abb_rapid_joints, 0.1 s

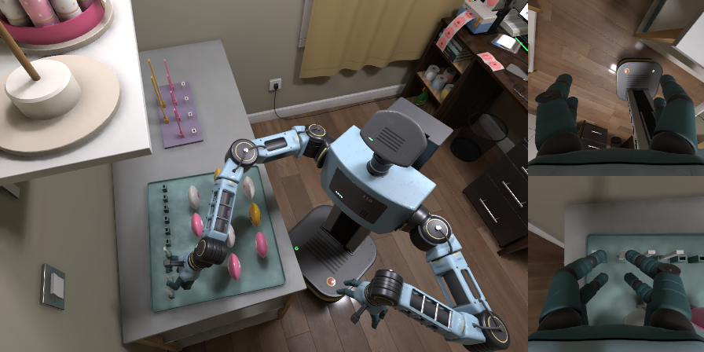R joints 105 24 -112 66 -109 71 -12, 698 -236 108, 52 -33 -79, -53 -85 1, 23, tips 19 -20 131, 19 20 131, -19 20 131, -19 -20 131. L joints 82 65 -59 131 -77 110 -22, 345 223 140, 0 0 -100, 0 -100 0, 112, tips 19 66 131, 19 -66 131, -19 -66 131, -19 66 131. Torso joints 550. Base. Camera 697 119 1157, -38 -35 -86, -72 70 3
T_ROB_R: MoveAbsJ [105.2,24.5,-112.0,65.8,-108.6,71.0,-12.0], vmax, fine, tool0;
T_ROB_R: g_MoveTo 23.5;
T_ROB_R: Set_thumb [18.8,-19.8,131.2];
T_ROB_R: Set_index [18.6,19.9,130.8];
T_ROB_R: Set_middle [-18.6,20.0,130.9];
T_ROB_R: Set_ring [-18.6,-19.6,130.7];
T_ROB_L: MoveAbsJ [81.8,65.2,-59.3,131.4,-76.8,109.6,-22.5], vmax, fine, tool0;
T_ROB_L: g_MoveTo 111.7;
T_ROB_L: Set_thumb [18.6,66.1,131.0];
T_ROB_L: Set_index [18.6,-66.1,131.0];
T_ROB_L: Set_middle [-18.6,-66.1,131.0];
T_ROB_L: Set_ring [-18.6,66.1,131.0];
Set_torso [550.0];
Set_base [0.0,0.0,0.0];

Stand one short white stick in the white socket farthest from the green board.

T_ROB_R: MoveAbsJ [102.3,17.4,-110.8,55.5,-107.4,69.9,-14.5], vmax, fine, tool0;
T_ROB_R: g_MoveTo 23.3;
T_ROB_R: Set_thumb [18.8,-19.0,130.8];
T_ROB_R: Set_index [18.6,20.0,130.8];
T_ROB_R: Set_middle [-18.6,19.4,130.8];
T_ROB_R: Set_ring [-18.6,-18.8,130.7];
T_ROB_L: MoveAbsJ [81.8,65.3,-59.2,131.4,-76.7,109.6,-22.4], vmax, fine, tool0;
Set_base [0.0,-0.1,0.0];
